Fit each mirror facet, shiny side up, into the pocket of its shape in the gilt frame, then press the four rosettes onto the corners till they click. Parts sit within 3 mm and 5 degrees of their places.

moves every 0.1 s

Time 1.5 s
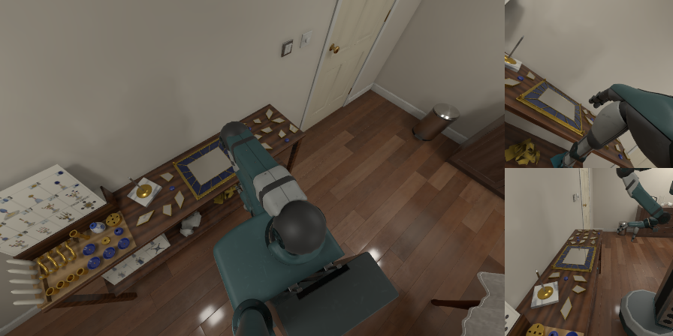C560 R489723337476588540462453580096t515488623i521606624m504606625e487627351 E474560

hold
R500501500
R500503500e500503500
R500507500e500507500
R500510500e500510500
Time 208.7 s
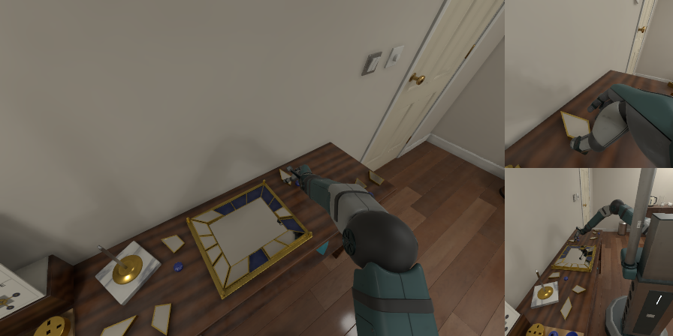C546 R543669399452577542566500575039t515510625i515584626m507543574e550579282 E557546

R494506505500499500500
R493510506
R495512505500499500500t500505500i500496500
R497511502
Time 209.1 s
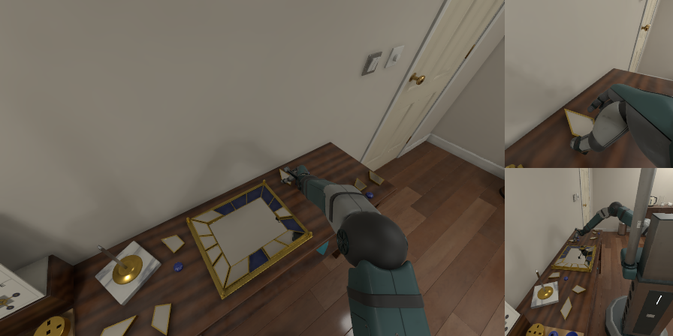C546 R541672401451577542566501575038t515510625i515583626m507543574e549583284 E557546

R499508501i500496500
R500504500t500504500i500495500
Ri500494500
Rt500503500i500494500
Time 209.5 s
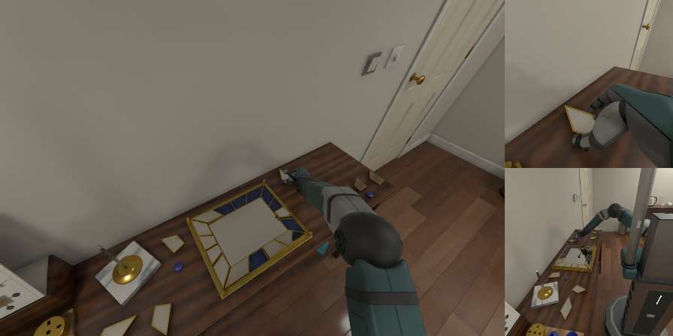C546 R540675401451577542565501576029t515516625i515577626m507543574e549585285 E557546

Rt500504500i500494500
Rt501500500i500497500
Rt501504499i501494499m500500499
Rt501508499i502490498m500500497
R500500499t501511498i502489497
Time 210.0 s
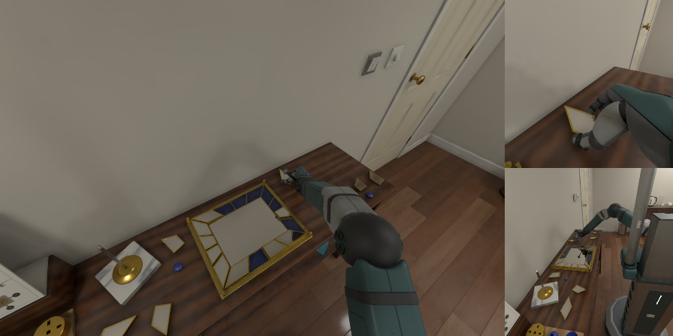C546 R540675401451577542565501576027t515516624i515573626m507543573e549585285 E557546

R498500496501500500500i501490498m500500497
R495500493502500502500t501512498i501490498m500500497
R491500488504501504500m500500497
R488500484505502505500i501489498m500500497
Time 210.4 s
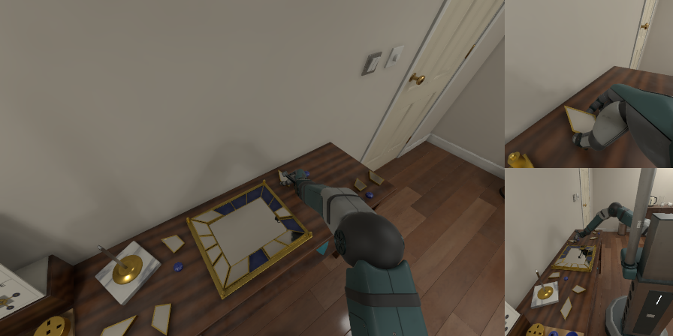C546 R538675399450574544566500575026t515517624i515573625m507543569e548582284 E557546

R487501482506503507500
R489502484507503508500t500511499m500500497
R492501489509504509500
R495500493510505510500m500500497
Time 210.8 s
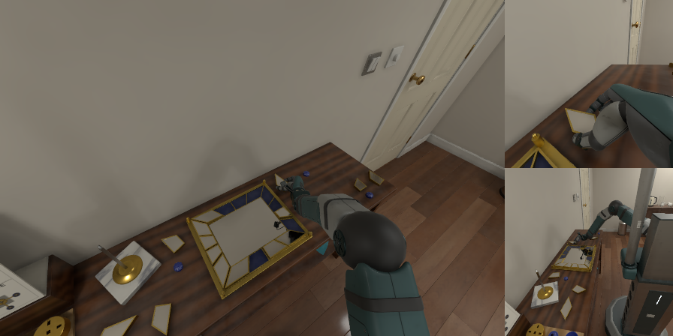C546 R534675393444563555570499572026t515517624i515573625m507543566e546580283 E557546

R498496496509504510500
R500489499507504508500
R506482503504503504500m500501498
R514479507500503501500
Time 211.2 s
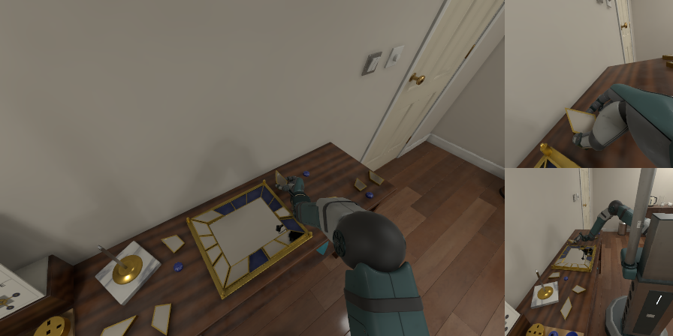C546 R534670393441550564574500568026t515517624i515573625m507544564e546579282 E557546

R526481513497503499500
R536485519496504497500
R542489522495505497500
R545491523494505497500
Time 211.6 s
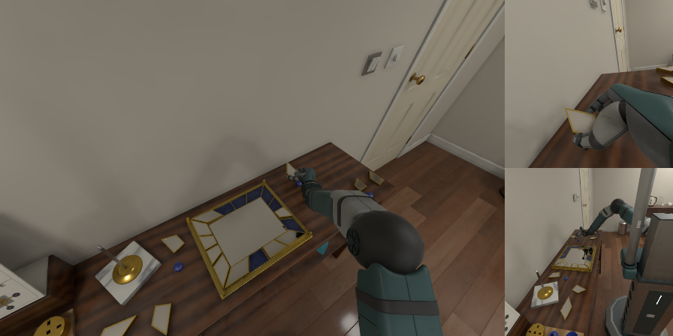C546 R548664400447555564578502563027t515517624i515573625m507544563e552578282 E557546

R546490523494505497500
R547491523494504497500
R547491523494504497500
R546492522495504497500
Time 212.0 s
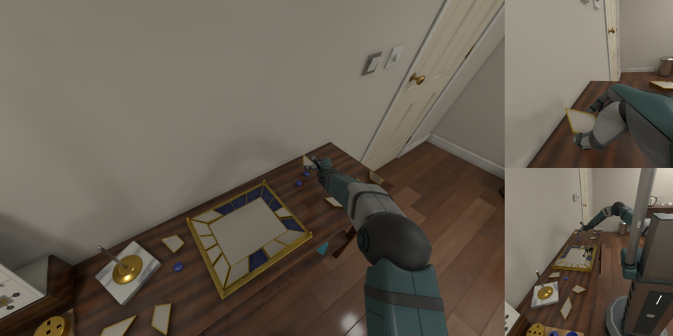C546 R567661410453564561582504558027t515517624i515573625m507544563e559584284 E557546

R539495519496503498500
R530499514497502499500
R518501508498502499500
R509503503
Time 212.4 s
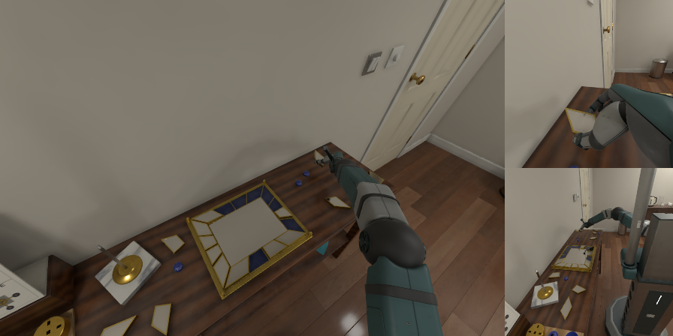C546 R580660416457568559584506555027t515517624i515573625m507544563e564594286 E557546

hold
hold
Rt502512498m500501500
hold
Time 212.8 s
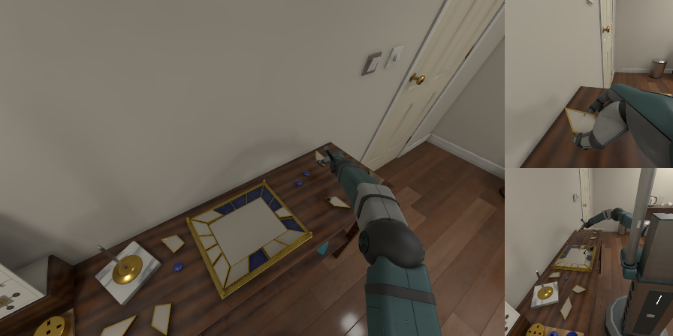C546 R581661417457568560584505554027t515517624i515573625m507544563e564595287 E557546

hold
hold
hold
B497500500
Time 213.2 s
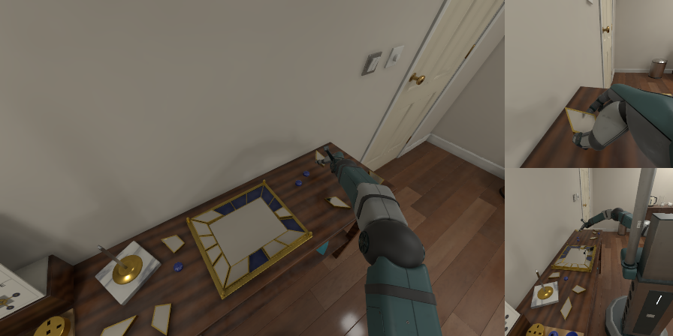C546 R581661417457568560584505554027t515517624i515573625m507545563e564595287 E557546

B489500500
B478500500
B467500500
B457500499
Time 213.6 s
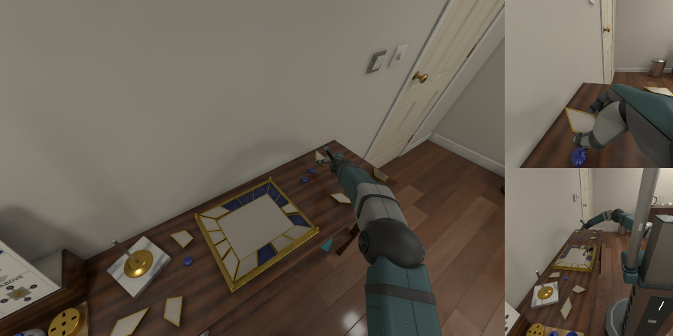C546 R580661417457568560584505554027t515517624i515573625m507545563e566595288 E557546

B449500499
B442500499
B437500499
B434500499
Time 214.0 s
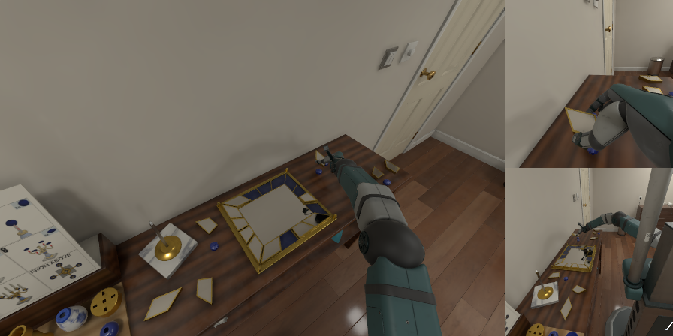C546 R581661417457568560584505554027t515517624i515573625m507545563e564595287 E557546

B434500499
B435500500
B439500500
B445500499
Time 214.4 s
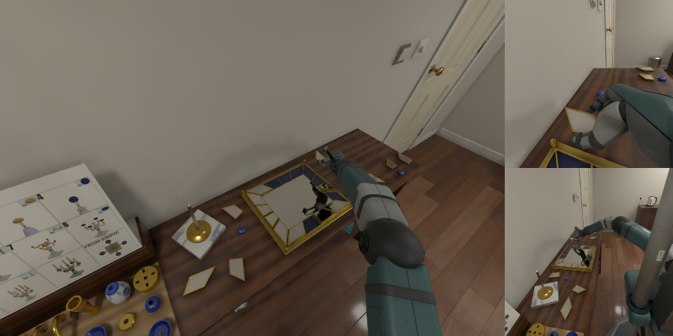C546 R581661417457568560584505554027t515517624i515573625m507545563e567595289 E557546

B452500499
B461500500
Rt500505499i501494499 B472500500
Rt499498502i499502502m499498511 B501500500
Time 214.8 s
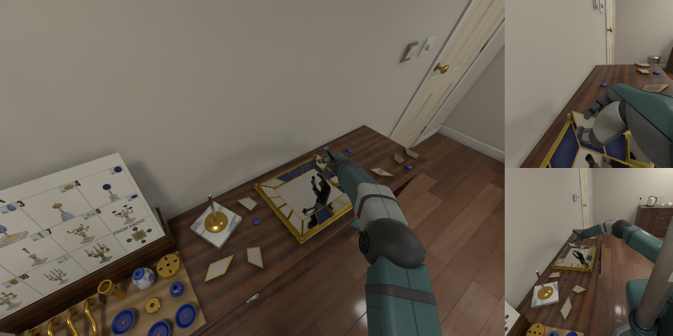C546 R581660417457568560584505554009t517529622i517561623m507545563e566594288 E557546

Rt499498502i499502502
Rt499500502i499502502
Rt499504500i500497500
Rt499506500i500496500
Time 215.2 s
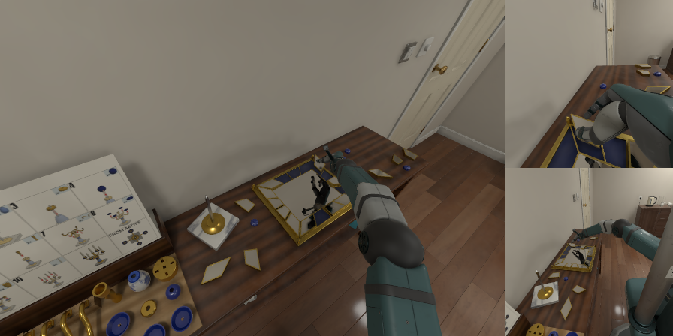C546 R581660417457568560584505555009t515529624i516562625m506543574e566595288 E557546

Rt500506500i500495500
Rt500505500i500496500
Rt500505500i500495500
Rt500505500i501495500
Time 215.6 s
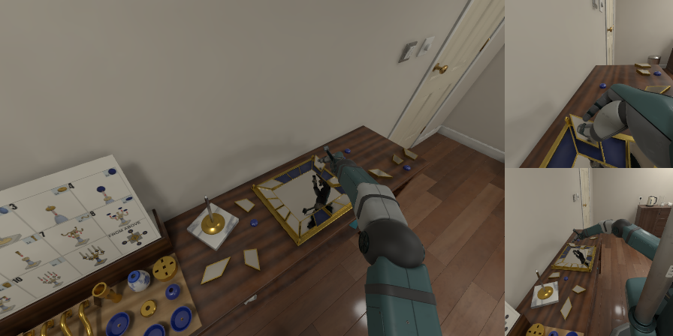C546 R581661417457568560584505554000t515535624i516557626m506543574e564595287 E557546

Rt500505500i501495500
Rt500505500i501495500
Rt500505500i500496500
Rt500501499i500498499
